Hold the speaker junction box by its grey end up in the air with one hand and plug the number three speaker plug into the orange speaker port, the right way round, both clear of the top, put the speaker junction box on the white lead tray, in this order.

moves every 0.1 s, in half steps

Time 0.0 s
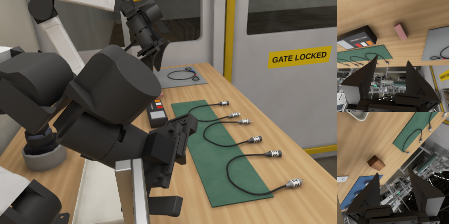C527 R502574325570569518528451583075 L485576479552585490533491594075

L500500500500500500465
R499500504498494502500
R498498512493484507500
R501494525486470507500
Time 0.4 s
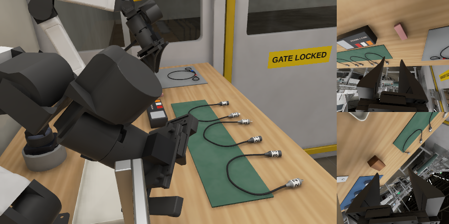C527 R502575326569570518527452583075 L485576479552585490533491594040

R507484538482458509500
R512472551480448506500
R515468558479444502500
R514470560479444502500
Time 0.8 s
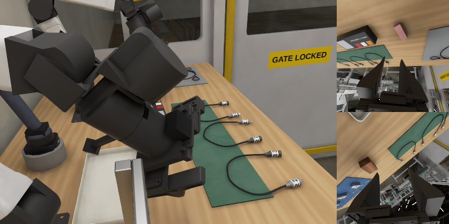C527 R504572333562574528509458590075 L485576479552585490533491594040

R510476563479444502500
R507480565479444502500
R507480567479444502500
R507482569480444500500
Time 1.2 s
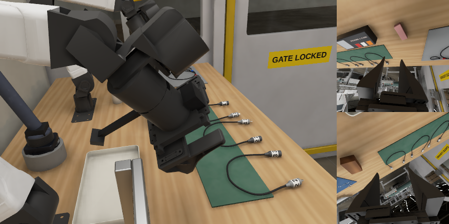C527 R506569343552577538485465592075 L485576479552585490533491594040

R504484570480444500500
R502486572480444500500
R502488574480444500500
R503490574478444500500
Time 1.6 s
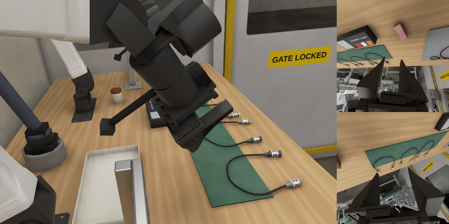C527 R507567355541579544462471588075 L485576479552585490533491594040

R504494572476446497500
R504498572474446497500
R499502575476446497500
R496504581476446497500
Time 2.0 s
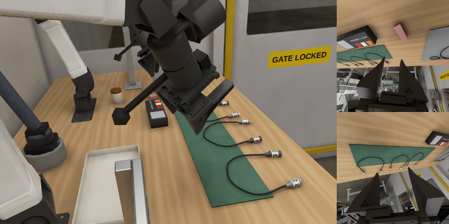C527 R508567367531583547440479577075 L485576479552585490533491594040

R495506585478444498500
R491508588478444498500
R488510591478442498500
R483514593478442496500
